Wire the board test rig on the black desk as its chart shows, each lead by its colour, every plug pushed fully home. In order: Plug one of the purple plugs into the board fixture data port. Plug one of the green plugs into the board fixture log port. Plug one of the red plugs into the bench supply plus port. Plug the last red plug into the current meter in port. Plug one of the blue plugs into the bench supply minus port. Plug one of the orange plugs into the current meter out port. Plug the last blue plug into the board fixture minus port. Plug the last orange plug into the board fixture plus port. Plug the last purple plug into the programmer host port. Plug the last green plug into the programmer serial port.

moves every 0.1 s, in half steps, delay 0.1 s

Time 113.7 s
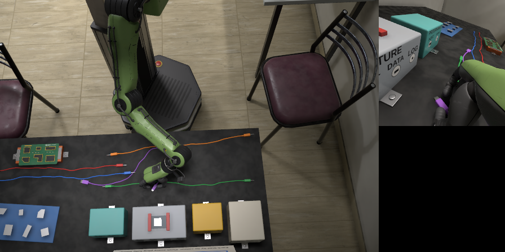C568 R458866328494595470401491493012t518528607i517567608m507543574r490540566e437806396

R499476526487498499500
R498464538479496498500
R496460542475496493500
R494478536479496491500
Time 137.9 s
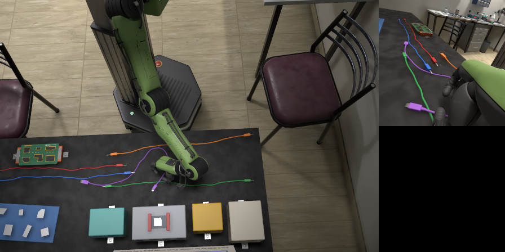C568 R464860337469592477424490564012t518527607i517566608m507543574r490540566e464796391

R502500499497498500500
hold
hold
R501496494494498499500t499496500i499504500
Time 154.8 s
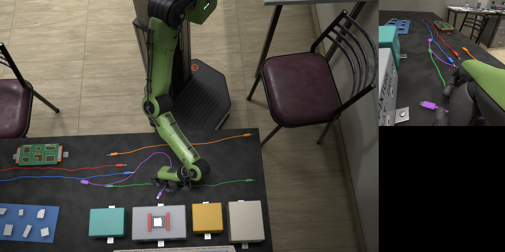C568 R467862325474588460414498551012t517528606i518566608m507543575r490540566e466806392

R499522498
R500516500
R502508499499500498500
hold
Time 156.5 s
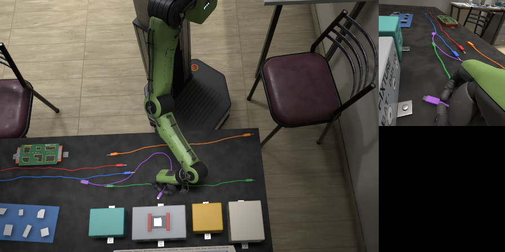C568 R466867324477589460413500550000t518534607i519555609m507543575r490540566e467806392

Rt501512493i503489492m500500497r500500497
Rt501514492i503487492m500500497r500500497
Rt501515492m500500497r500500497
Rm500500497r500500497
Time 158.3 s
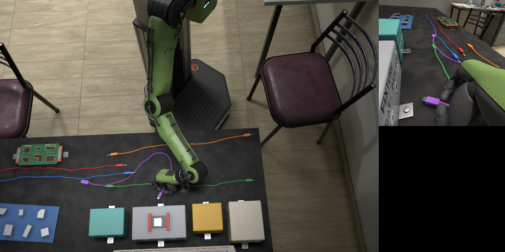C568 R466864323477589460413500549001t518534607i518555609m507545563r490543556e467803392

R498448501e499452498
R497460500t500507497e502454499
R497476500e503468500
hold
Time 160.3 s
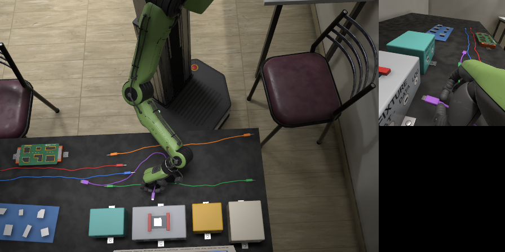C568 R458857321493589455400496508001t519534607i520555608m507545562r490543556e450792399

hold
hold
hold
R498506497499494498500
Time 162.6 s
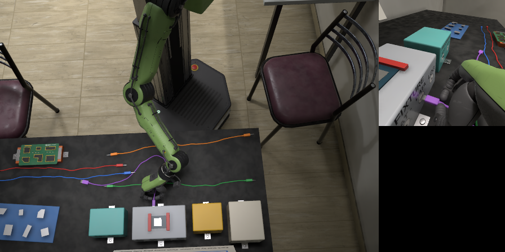C568 R459859315501589454400499496001t519534607i520555608m507545562r490543556e450791398

R501498494t501508496
Rt502510495i501492495
Rt502511494i501490494
Rt502512493i501489493
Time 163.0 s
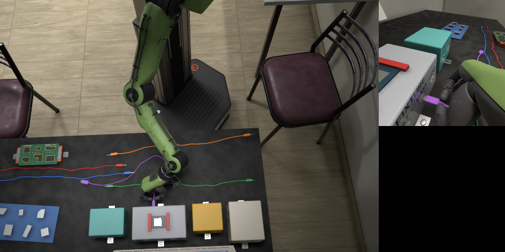C568 R459859314501589454400499496001t519534607i520555608m507545562r490543556e451791398

Rt502515492i502487492
Rt502515491i502487491
R502500496
R501500494
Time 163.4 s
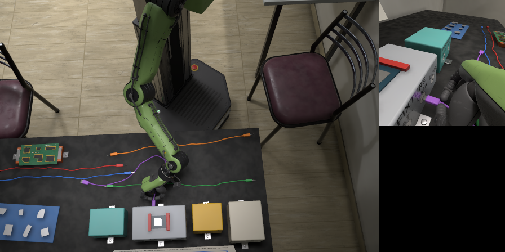C568 R459859314501589454400499496001t518534607i519555608m507545562r490543556e451791398

R501500492
R502498489500500500500
R503498488
R502498486
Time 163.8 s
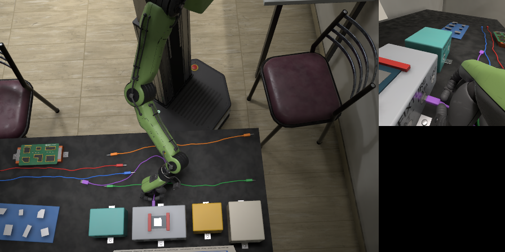C568 R459859314501589454400500497001t517534607i519555608m507545562r490543556e452791397

R502498486
R502498486499500498500
R503498483
hold
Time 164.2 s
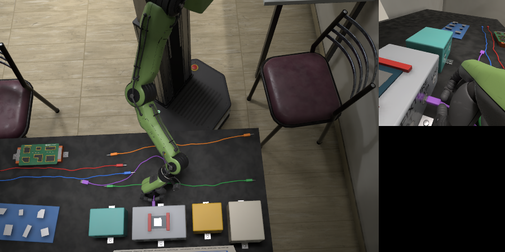C568 R459859313501589454400500497001t516534606i519555608m507545562r490543556e452791397

hold
hold
hold
R503498490
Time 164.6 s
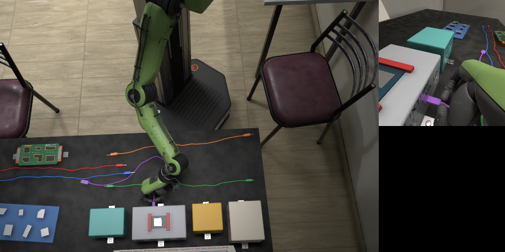C568 R459859312502589454400500497001t517534607i519555608m507545562r490543556e453790396

R503500488
hold
hold
R502498493500500500500t504511494i502490494
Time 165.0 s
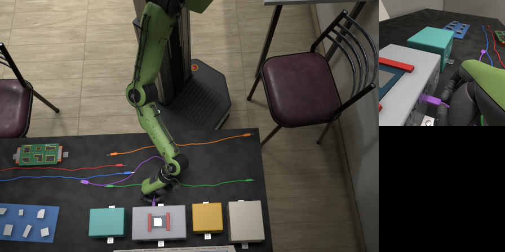C568 R459859312502589454400500497001t517534606i519555608m507545562r490543556e453790396

R504498499t502504498i501496498
Rt500499500i500501500
R503496500t500498500i500502500
R505484506498502501500t499496500i499504500
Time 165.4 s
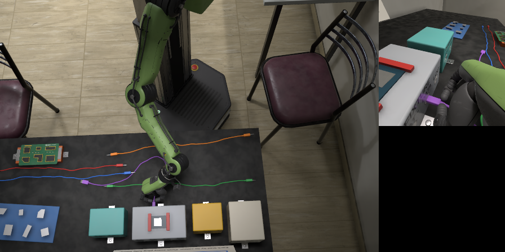C568 R459859312502589454400500497002t517534606i519556608m507545562r490543556e453790396

R509472513498500504500t499495501i499504500
R522462523500490507500t500494500i499509499m500499505r500498504
R538460534503478508500t501497500i499507499m500498507r500499505
R552468537506470505500m499499508r500499505
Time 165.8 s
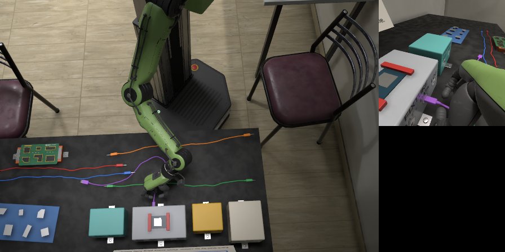C568 R464852317501589454401496490012t517527607i517565608m507544567r490542559e447790398

R560480535510468503500i500501500m499500506r500499505
R567490530510466500500m500500504r500499505
R571496530512466499500m500500503r500499504
R576500529513466498500i500499500
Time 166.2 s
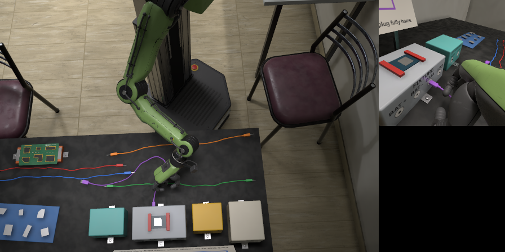C568 R475849323509591460405496469012t517528607i517566608m506543573r490541565e444790401

R578498529512468496500
R577498531510470497500
R571496530509472496500
R558496525508480497500
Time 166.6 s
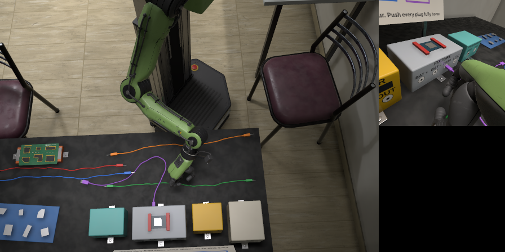C568 R491848329519594472414501448012t517528607i517566608m506543574r490540566e447793403

R539494516505490496500
R520498507
hold
hold
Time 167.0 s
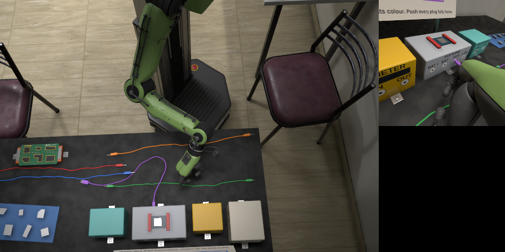C568 R498848332522594476418505443012t517528607i517566608m506543574r490540566e450796405

hold
B500500498
B501500490
B503500475
B505500457
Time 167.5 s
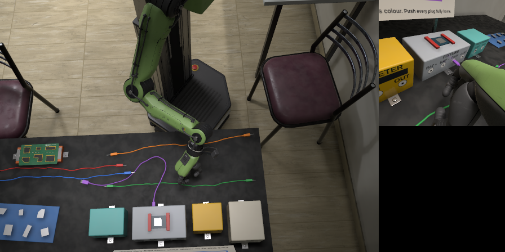C568 R496848332522594475417505444012t517528607i517566608m506543574r490540566e449796405

R497500500 B506500442
B507500433
B508499430
B508500433
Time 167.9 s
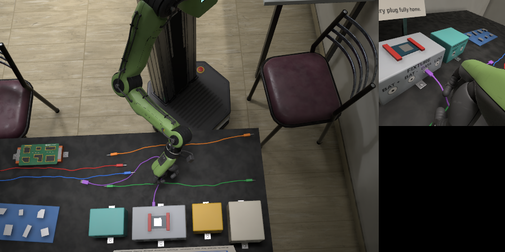C568 R470848331517594472409505459012t517528607i517566608m506543574r490540566e438796410

B507500442
B505500455
B503500471
R501498502
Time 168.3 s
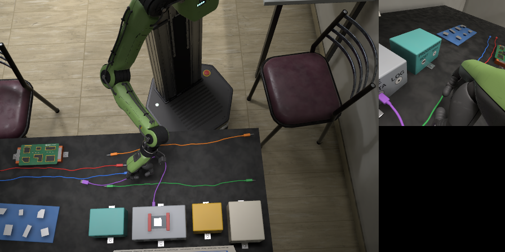C568 R447848335513594470404505474012t517528607i517566608m506543574r490540566e427796418

R503498500
hold
hold
R500500500
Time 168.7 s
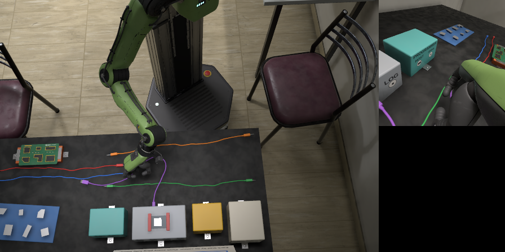C568 R446848335513594470403505475012t517528607i517566608m506543574r490540566e425796420

hold
hold
R517500500502498496500t500501500
R540502500505496494500
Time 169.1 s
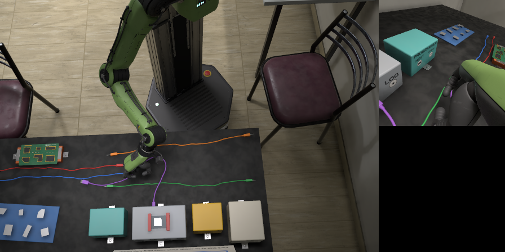C568 R446848335513594470403505474012t517528607i517566608m506543574r490540566e426796419

R569504499507488490500
R589506499509480489500
R602508497508472487500
R608508498508468487500
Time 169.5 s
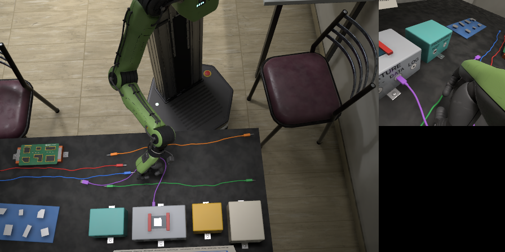C568 R464849335524595478408515462011t517528607i517566608m506543574r490540566e436801419

R608506498506466488500
R608504498505464489500
R606506499503462490500
R603506499501462492500
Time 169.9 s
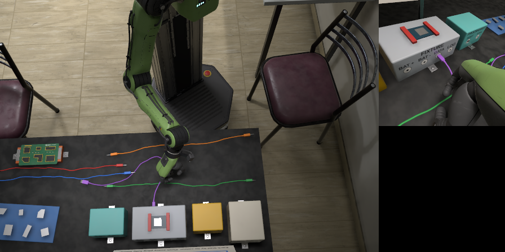C568 R484850335535593488420522444011t517528607i517566608m506543574r490540566e446804418

R599506500499462491500
R598504498497464492500
R594506500495464494500
R593506499492462493500
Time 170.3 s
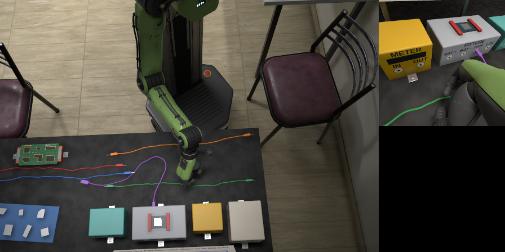C568 R505851335542591498440526425011t517528607i517566608m506543574r490540566e458807418

R590506498491462494500
R586506499489464495500
R584506500486466495500
R582510500485466496500
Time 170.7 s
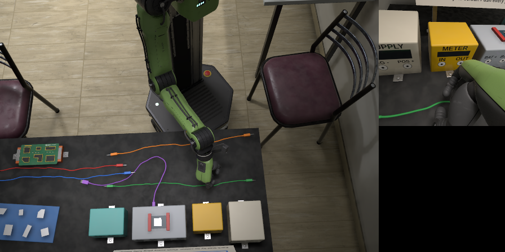C568 R523852335544590504463522410011t517528607i517566608m506543574r490540566e469807419

R579510499483466497500
R572512500482466499500
R564516500478468501500
R557520500478470501500
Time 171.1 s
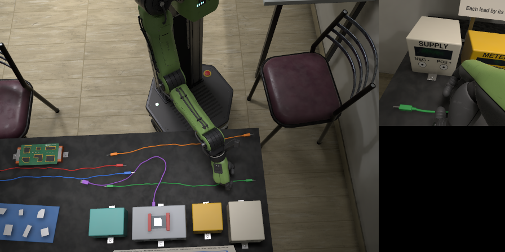C568 R539855334544590503487510401011t517528607i517566608m506543574r490540566e478807419

R540522500483478500500
R524522499487486499500
R511516502
hold
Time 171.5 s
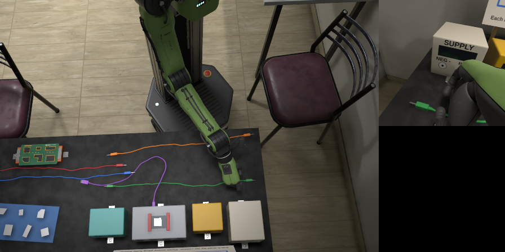C568 R546859334543590499501499400011t517528607i517566608m506543574r490540566e483806420

hold
R513502501500498500500
R527508500502496499500
R534516500503496500500
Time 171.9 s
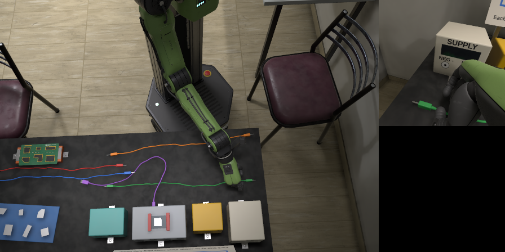C568 R548860335544590500502499400011t517528607i517566608m506543574r490540566e484806420

R530524500503494500500
R518526501
R508524501500498500500
R501520502
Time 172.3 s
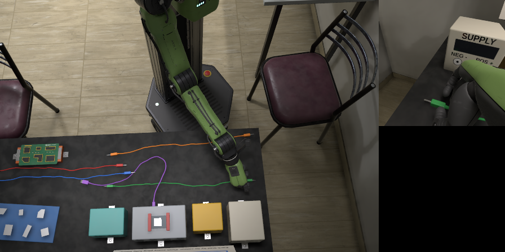C568 R553865335544590502505500400011t517528607i517566608m506543574r490540566e489803417

R500516500
hold
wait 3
R500504500t500503500i501496500
Rt500504500i501495500
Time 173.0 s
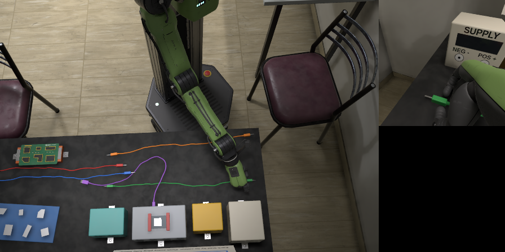C568 R554867335544590502505500400011t518529606i517566608m506543574r490540566e490803416

R500506500
Rt499503500i500495500
Ri500495500
Rt499502500i500495500
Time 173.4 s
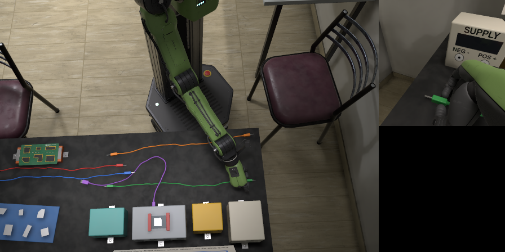C568 R554867335544590502505500400004t518533606i518560608m506543574r490540566e490803416

Rt499503500i500495500
Rt500503500i501495500
Rt500502499i501497499
R498504501t501510494i502491493m500500497r500500497
